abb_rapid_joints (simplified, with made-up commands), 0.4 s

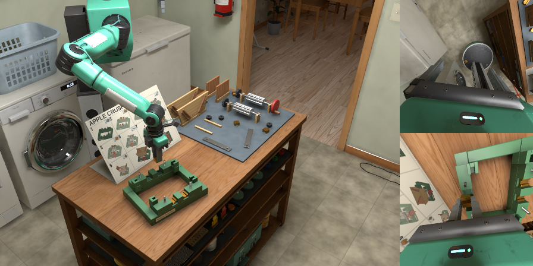R joints 73 120 -106 98 -84 58 -51, 170 -757 131, 0 1 -100, 44 -90 -1, 23. L joints 109 68 -79 137 -64 104 -108, 352 278 430, -1 0 -100, 0 -100 0, 110. Torso joints 793. Base. Camera 69 -2018 1138, 18 80 -58, 98 -22 0
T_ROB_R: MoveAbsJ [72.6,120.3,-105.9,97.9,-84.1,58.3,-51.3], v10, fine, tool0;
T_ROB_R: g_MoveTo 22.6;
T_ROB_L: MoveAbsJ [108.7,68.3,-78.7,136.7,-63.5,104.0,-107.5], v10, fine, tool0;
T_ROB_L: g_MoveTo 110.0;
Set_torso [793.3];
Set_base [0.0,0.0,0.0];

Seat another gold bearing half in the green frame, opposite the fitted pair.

T_ROB_R: MoveAbsJ [73.0,117.7,-111.1,95.5,-84.4,53.3,-52.0], v100, fine, tool0;
T_ROB_R: g_MoveTo 11.6;
T_ROB_L: MoveAbsJ [108.6,68.3,-78.7,136.8,-63.6,104.0,-107.5], v10, fine, tool0;
